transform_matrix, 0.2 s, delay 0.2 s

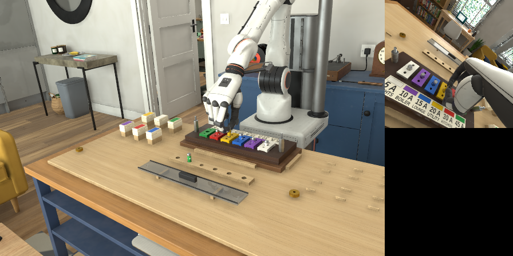R 500 42 918, 3 -1 -100, 100 1 3, 0, tips 24 53 153, 26 79 156, 9 64 90, -14 61 80, -31 59 73. Base. Camera 1372 619 1358, -71 -60 -37, -62 78 -7
matrix: -0.005 0.999 0.033 0.500 1.000 0.006 -0.006 0.042 -0.006 0.033 -0.999 0.918; gripper: 0.000; thumb: 0.024 0.053 0.153; index: 0.026 0.079 0.156; middle: 0.009 0.064 0.090; ring: -0.014 0.061 0.080; little: -0.031 0.059 0.073
base: 0.000 0.000 0.000

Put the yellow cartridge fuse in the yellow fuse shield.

matrix: -0.006 1.000 0.030 0.499 1.000 0.006 -0.008 0.043 -0.008 0.030 -1.000 0.911; thumb: 0.028 0.077 0.140; index: 0.032 0.054 0.140; ring: -0.015 0.061 0.080
